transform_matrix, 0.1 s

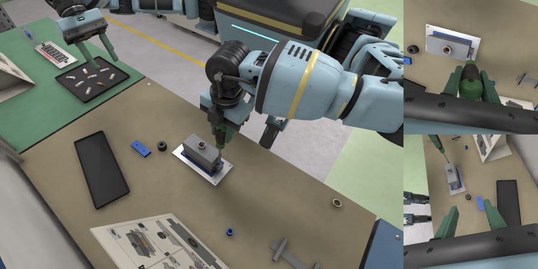R 503 -261 1166, 6 66 -75, 100 -9 1, 49. L 426 95 1057, 0 0 -100, -1 100 0, 33. Base. Camera 731 288 1504, -47 -41 -78, -65 76 -1
right matrix: 0.059 0.996 0.063 0.503 0.750 -0.086 0.656 -0.261 0.659 0.009 -0.753 1.166; gripper: 0.049
left matrix: -1.000 -0.011 0.001 0.426 -0.011 1.000 0.004 0.095 -0.001 0.004 -1.000 1.057; gripper: 0.033
base: 0.000 0.000 0.000

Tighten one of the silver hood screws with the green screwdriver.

right matrix: 0.059 0.996 0.063 0.503 0.750 -0.086 0.656 -0.261 0.658 0.008 -0.753 1.166
left matrix: -0.874 -0.486 -0.001 0.427 -0.486 0.874 0.004 0.093 -0.001 0.004 -1.000 1.058; gripper: 0.000
